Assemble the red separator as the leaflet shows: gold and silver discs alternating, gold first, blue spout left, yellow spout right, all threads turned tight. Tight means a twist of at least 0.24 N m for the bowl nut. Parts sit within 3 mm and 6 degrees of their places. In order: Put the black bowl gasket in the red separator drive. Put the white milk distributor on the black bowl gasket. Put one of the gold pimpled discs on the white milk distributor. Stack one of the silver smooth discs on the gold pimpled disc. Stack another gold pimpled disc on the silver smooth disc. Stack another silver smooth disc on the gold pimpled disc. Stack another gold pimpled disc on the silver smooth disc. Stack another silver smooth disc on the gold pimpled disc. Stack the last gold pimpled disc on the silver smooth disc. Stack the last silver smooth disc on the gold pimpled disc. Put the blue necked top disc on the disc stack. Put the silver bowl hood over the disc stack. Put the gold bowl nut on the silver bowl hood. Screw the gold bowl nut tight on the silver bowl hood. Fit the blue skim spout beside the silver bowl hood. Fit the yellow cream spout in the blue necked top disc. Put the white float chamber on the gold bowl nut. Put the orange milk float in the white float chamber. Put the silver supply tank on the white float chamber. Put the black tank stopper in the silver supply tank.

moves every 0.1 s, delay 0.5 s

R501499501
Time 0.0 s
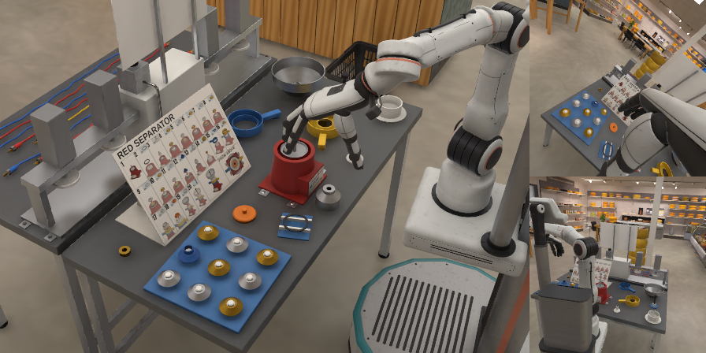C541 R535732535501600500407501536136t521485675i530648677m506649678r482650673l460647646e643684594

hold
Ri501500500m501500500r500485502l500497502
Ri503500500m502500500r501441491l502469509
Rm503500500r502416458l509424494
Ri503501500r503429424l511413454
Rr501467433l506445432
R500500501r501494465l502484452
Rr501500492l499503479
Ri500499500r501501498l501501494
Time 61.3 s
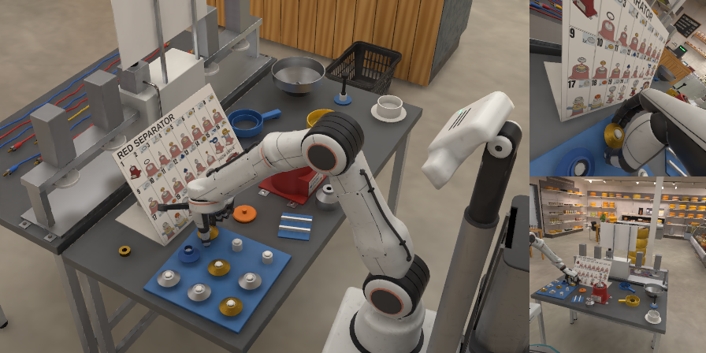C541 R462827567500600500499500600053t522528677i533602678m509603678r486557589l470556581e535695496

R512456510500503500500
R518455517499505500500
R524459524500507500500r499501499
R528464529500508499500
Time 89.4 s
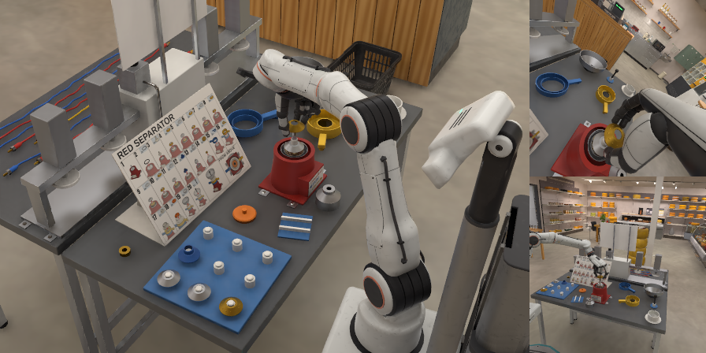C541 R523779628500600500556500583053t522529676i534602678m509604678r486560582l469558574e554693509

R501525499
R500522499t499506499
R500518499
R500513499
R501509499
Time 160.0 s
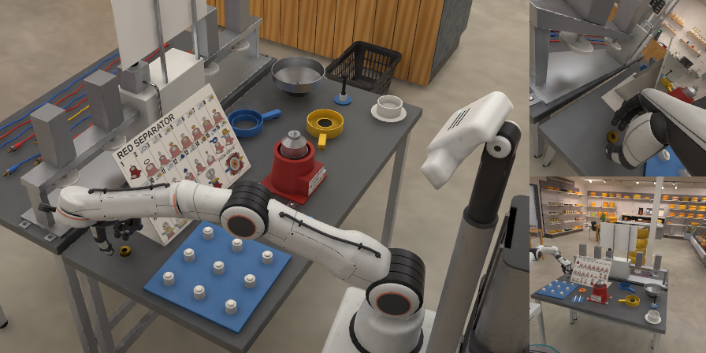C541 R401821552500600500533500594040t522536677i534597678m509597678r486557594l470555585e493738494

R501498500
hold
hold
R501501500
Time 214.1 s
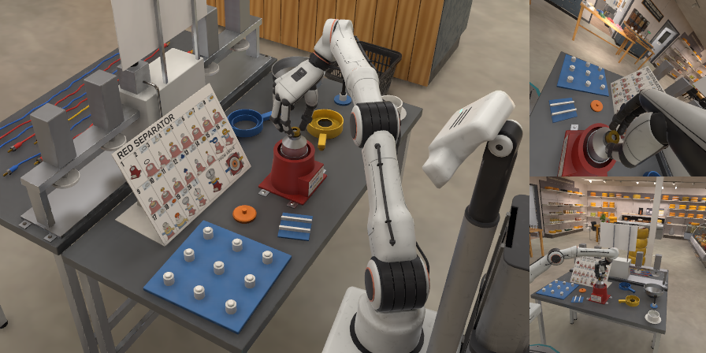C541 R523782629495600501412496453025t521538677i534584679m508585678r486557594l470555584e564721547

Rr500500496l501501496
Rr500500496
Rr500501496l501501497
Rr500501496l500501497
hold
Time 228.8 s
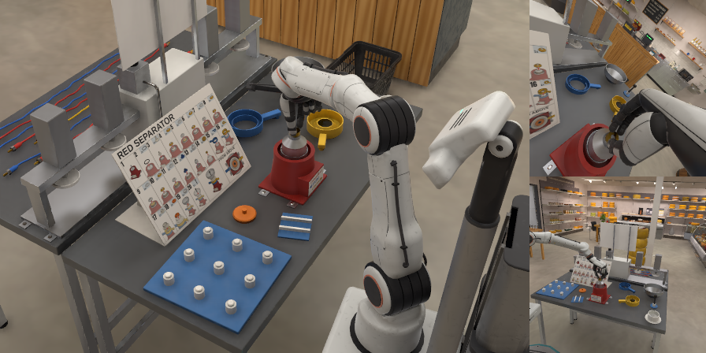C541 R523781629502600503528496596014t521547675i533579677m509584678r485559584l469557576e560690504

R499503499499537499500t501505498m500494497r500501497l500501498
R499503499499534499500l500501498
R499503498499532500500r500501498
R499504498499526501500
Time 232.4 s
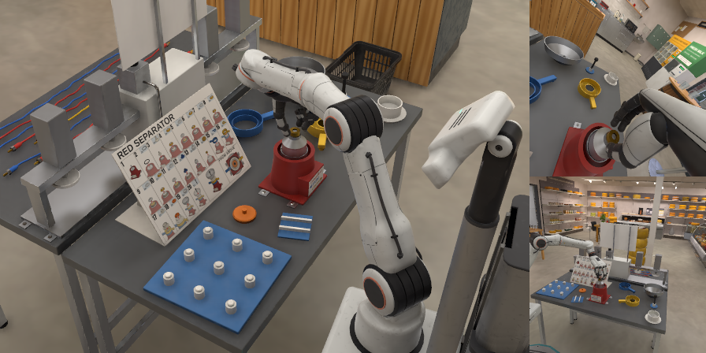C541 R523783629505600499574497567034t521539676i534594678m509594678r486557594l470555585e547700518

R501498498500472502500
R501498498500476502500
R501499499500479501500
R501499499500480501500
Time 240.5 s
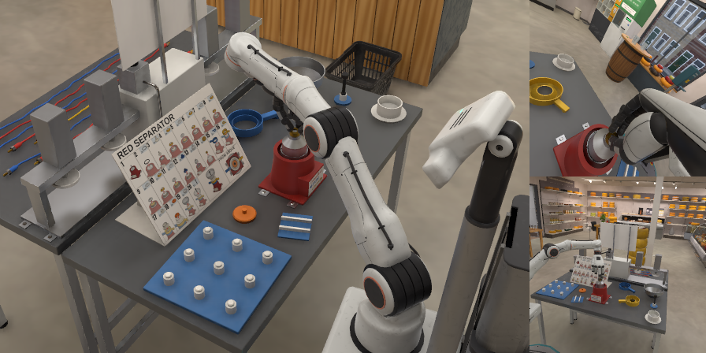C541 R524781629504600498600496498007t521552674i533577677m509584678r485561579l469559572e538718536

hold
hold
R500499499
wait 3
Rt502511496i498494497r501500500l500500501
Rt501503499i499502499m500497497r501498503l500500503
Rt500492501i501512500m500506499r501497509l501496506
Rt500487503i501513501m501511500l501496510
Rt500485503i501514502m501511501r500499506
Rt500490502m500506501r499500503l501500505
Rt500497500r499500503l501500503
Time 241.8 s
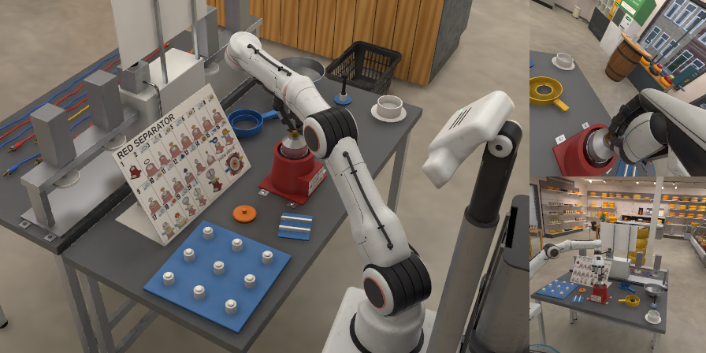C541 R524781629504600498600496497007t521552674i533577677m508583678r486561579l469559572e538718536

Rt500501500r500500503
R501499499500495500500r500500503
R501500499499482500500
R500501498499472500500r500499502
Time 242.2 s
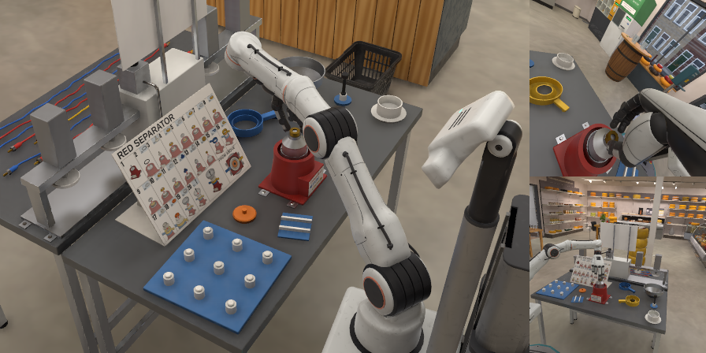C541 R524781629504600498600496497029t521541676i534590678m509593678r487558588l469555582e538718536

R499501497500468500500
R498500498501464500500
R499498498501461500500
R500497498500460501500
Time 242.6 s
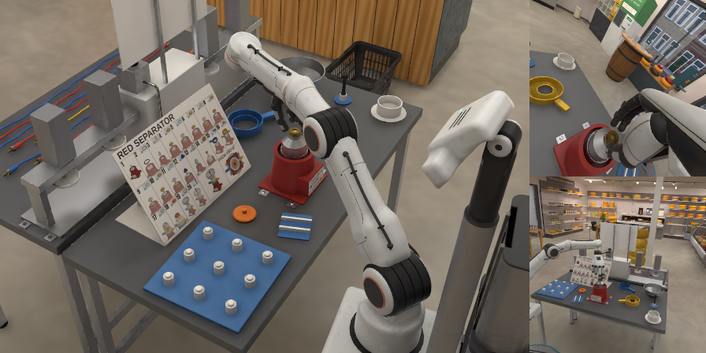C541 R524781629504600498600496500034t521538677i534594678m509594678r486558592l470555584e538718535

R501498498500459501500
R501498498501458501500
R501498498501462501500
R501498498500467502500
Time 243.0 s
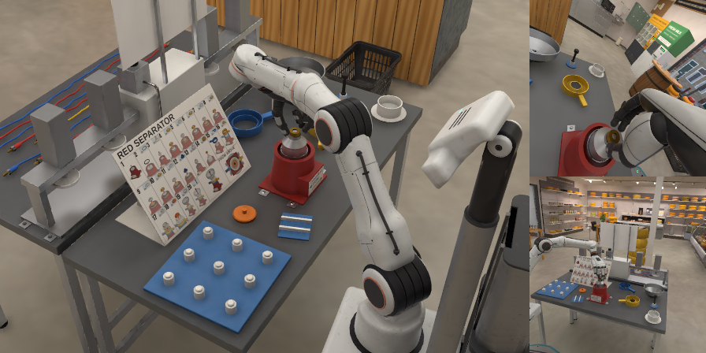C541 R524783629505600498589496546034t521539677i534594678m509594678r486557594l470555585e544704523

R501499498500469502500
R501499498500471501500
R501499498500475501500
R501499499500479502500
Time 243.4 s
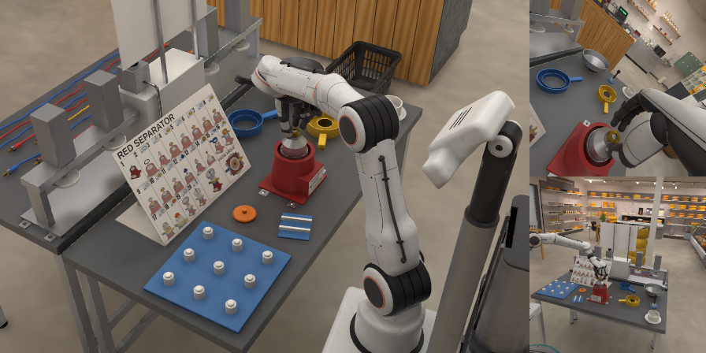C541 R523783629505600501545497589034t521539677i534594678m509594678r486557594l470555585e555693509

R501499499500481502500
R501498499500481502500
R501499499500480502500
R501499499500479501500
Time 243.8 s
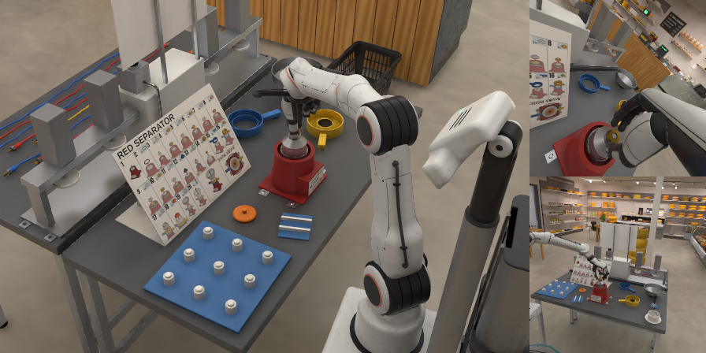C541 R523783629504600502499498600034t521539677i534594678m509594678r486557594l470555585e562689503

R500499499500479501500
R500499499500479502500
R501499499499479502500
R501499499499479501500
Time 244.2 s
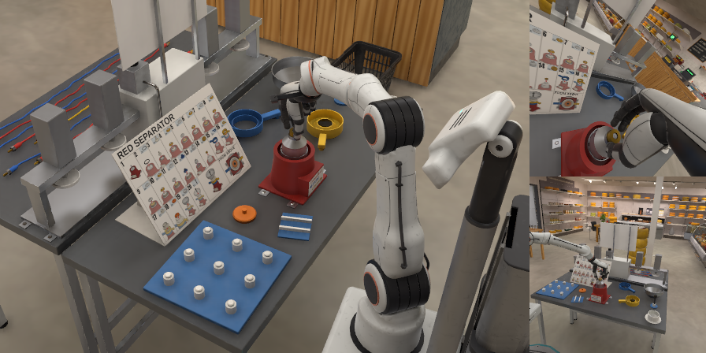C541 R523783629502600503469498595034t521539677i534594678m509594678r486557594l470555585e565689503

R500499499500476501500
R500499499499471502500
R501500499499468502500
R501500500499466501500
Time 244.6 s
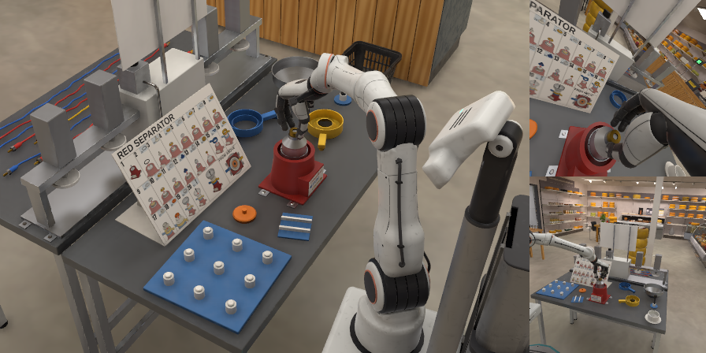C541 R523783629501600505441497581034t521539677i534594678m509594678r486557594l470555585e566690506

R501500499498462500500
R501500499498460500500
R502500499498463501500
R501500499497465501500
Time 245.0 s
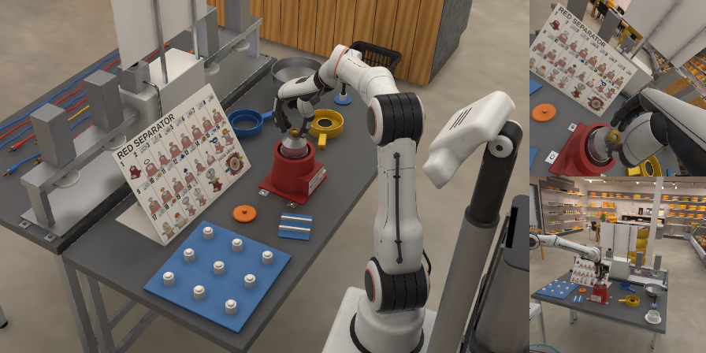C541 R523782629499600505415497553034t521539677i534594678m509594678r486557594l470555585e567693514

R500500499497467500500
R499500499498476500500
hold
R500500498498498499500
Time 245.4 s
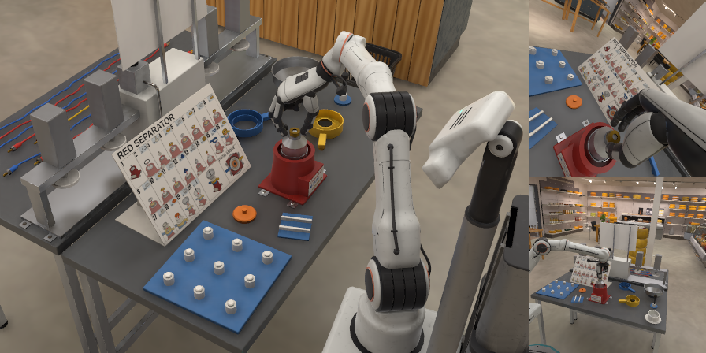C541 R523782629497600504400497500034t522538677i534594678m509594678r486557594l470555585e567704530

hold
hold
Rt500501500i500499500
Ri500494500m500495500
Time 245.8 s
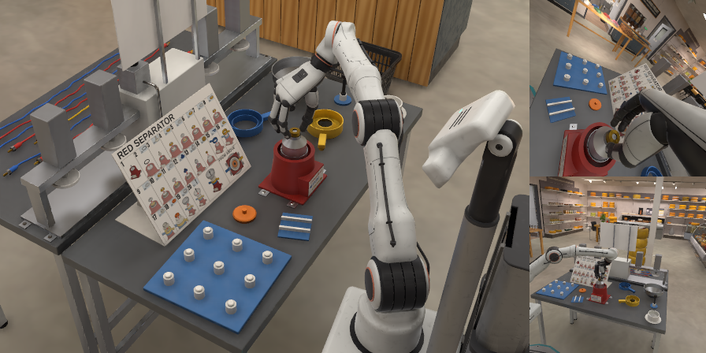C541 R523782629495600502411497454034t521538677i534594678m509594678r486557594l470555585e564719545

hold
Ri500494500m500495500
Ri500494500m500495500
Ri500494500m500495500
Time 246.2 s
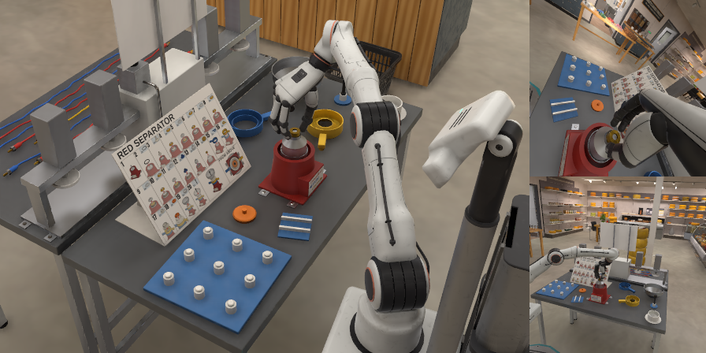C541 R523783629496600501412497453035t521538677i534594678m509594678r486557594l470555585e564721547

Ri500494500m500495500
Ri500493500m500499500
Rt500508499i499497499m500498499
Rt501517496i498494497m500494497r500501497l500501497
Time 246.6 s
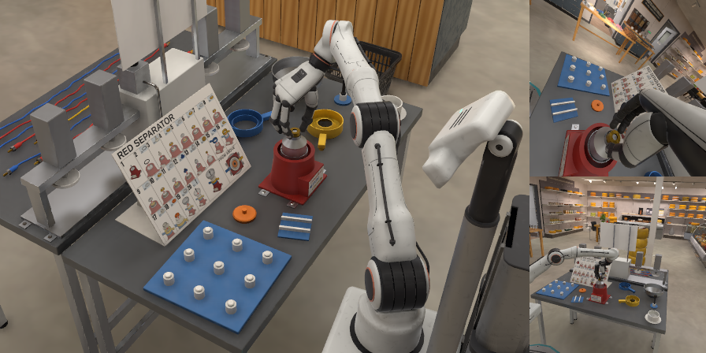C541 R523783629496600501412497453029t521538677i534587678m509589678r486557594l470555585e564721547

Rt502520495i498494497m500492497r500500496l501501496
Rt502518495i498492497r500500496
Rt502518495i498491497m500491496r500500496l501501496
Rr500500496
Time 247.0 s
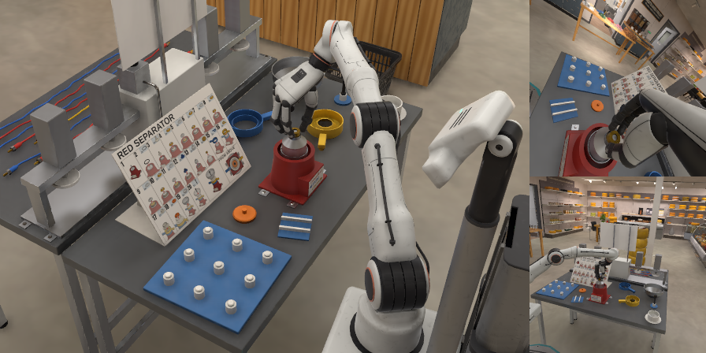C541 R523783629496600500412496453025t521537677i535582679m509586678r486557594l470555585e564721547

Rr500500496l501501497
R500498499t501518496r500501496l500501497
hold
R500498499500503500500m499491497r499501496l500501497
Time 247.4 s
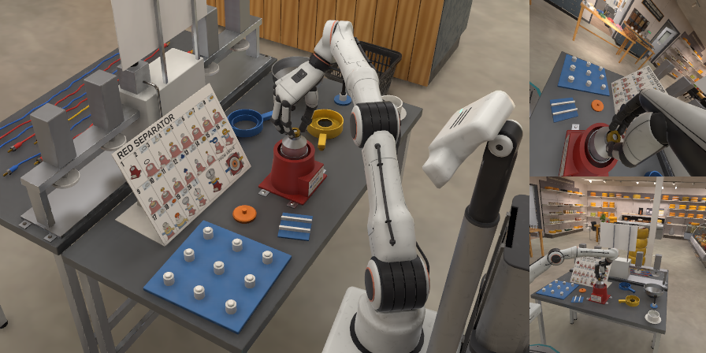C541 R523783629496600501412497453022t521540677i534582678m509585678r486557590l470556581e564721547

R500498499500515500500
R500498499501527500500r499501497l500501497
R500499499502534500500t502519495i498491497m499490496r500502498
R500498499502538500500t503522494i498490497m499489495
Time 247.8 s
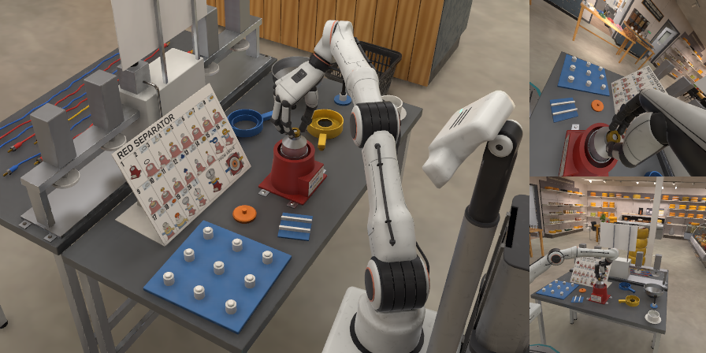C541 R523783629496600500412496453022t521540677i534582678m509585678r486558585l470558576e564721547

R500498500502539500500t504524494i498490497m499488495r500502499
R500498499502539500500t504525493i498489496m500487495r499502499
R500498499503539500500t505525493
R501498500503536500500
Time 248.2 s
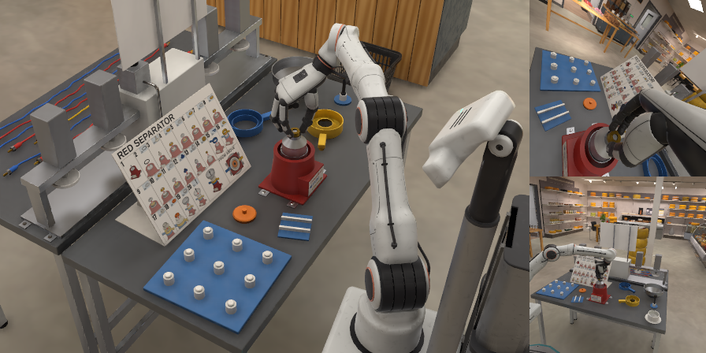C541 R523783629497600501402497479022t520540677i534581678m509586678r486558581l469559573e565713541

R501498500503531499500
R501498500502528499500i498492497m499485493
R502498500502526499500
R502498501502524498500
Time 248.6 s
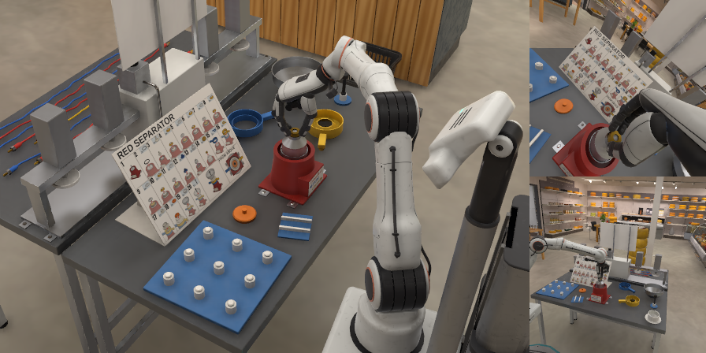C541 R523783629498600501407497537021t520541677i534580678m509586679r486561580l469559572e567698523

R502498501502522498500t509523493m498483492
R503498501501521498500
R504498501501520499500
R504498501501520498500t503521494m499482492
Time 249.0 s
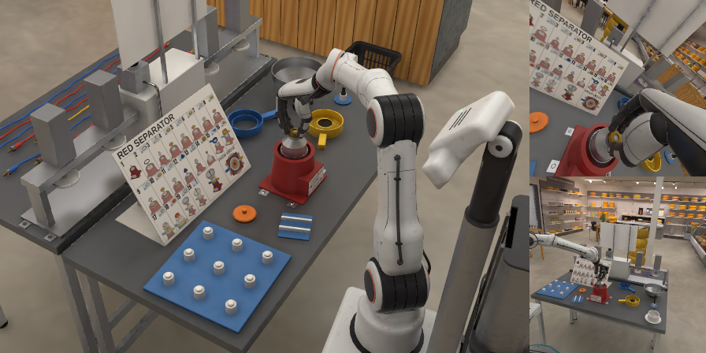C541 R523783629499600503434497575020t517542676i534579677m510588679r485561580l469559572e567691510

R504498501501521498500
R505498501501522498500
R506498500501522498500t499518494i499496498m499481491
R506498500501522498500
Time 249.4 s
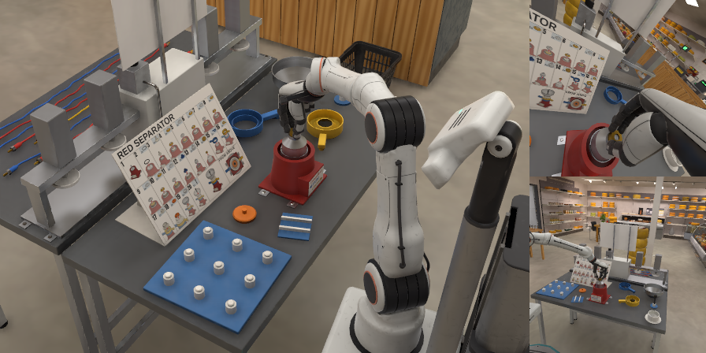C541 R522783629500600503462497592019t522543676i534578677m509588679r485561580l469559572e565689504

R506499500500518498500
Rt498516495i499496499m500490496
hold
R504504499500501498500t499514495m500490496
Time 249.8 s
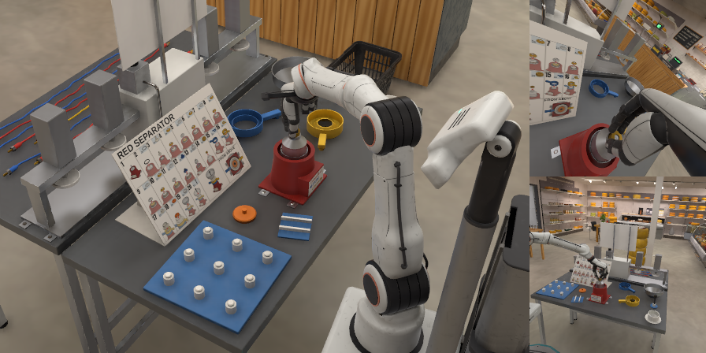C541 R522783629501600503491497600016t525545676i533576677m508588679r485561580l469559572e563689502

hold
hold
hold
R501499500500500500500
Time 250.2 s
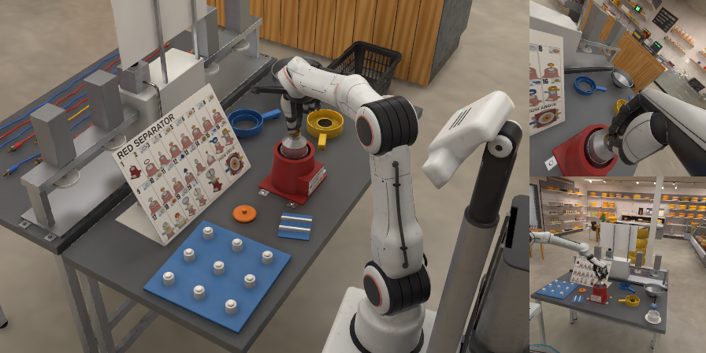C541 R523781629501600504511496599008t525550674i533575676m509584677r485561580l469559572e561689503

hold
hold
R501500499
R500499499500500500500
hold
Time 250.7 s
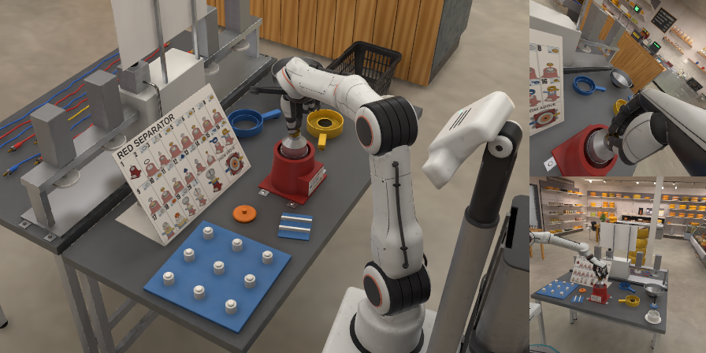C541 R523781629502600504512496599007t525550674i533575676m509584677r485561580l469559572e561689503

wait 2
Rt499514496
Rt498508498i499502500m500495498r500499502l501499502
Rt498497500i501512501m500504499r501497509l500499505
Rt497489502i501517502m500510500r501498507l501496508
Rt497487502i501517502m500511501r501498510l500497509
Rt498488502m500507501r500499507
Rt499495501r500498504l501500503
Rt500499500r499500502l501500502
